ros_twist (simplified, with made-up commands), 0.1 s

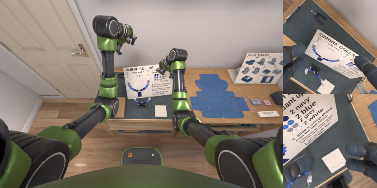R 641 -179 1105, 9 -23 -97, -42 -89 17, 40, tips 0 -29 130, 12 28 131, -12 28 131. L 666 96 1328, 41 8 -91, 56 -81 18, 72, tips 0 45 145, 12 -43 147, -12 -44 146. Base. Camera 102 0 1769, 50 1 -87, 1 -100 0

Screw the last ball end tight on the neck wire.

right_twist: {linear: {x: 0.028, y: -0.063, z: 0.039}, angular: {x: -0.03, y: -0.07, z: -0.09}}
right_gripper: {position: 0.039}
right_thumb: {thumb_x: 0.000, thumb_y: 0.000, thumb_z: 0.000}
right_index: {index_x: 0.000, index_y: 0.000, index_z: 0.000}
right_middle: {middle_x: 0.000, middle_y: 0.000, middle_z: 0.000}
left_twist: {linear: {x: 0.000, y: 0.000, z: 0.000}, angular: {x: 0.00, y: 0.00, z: 0.00}}
left_gripper: {position: 0.072}
left_thumb: {thumb_x: 0.000, thumb_y: 0.000, thumb_z: 0.000}
left_index: {index_x: 0.000, index_y: 0.000, index_z: 0.000}
left_middle: {middle_x: 0.000, middle_y: 0.000, middle_z: 0.000}
cmd_vel: {linear: {x: 0.000, y: 0.000}, angular: {z: 0.00}}
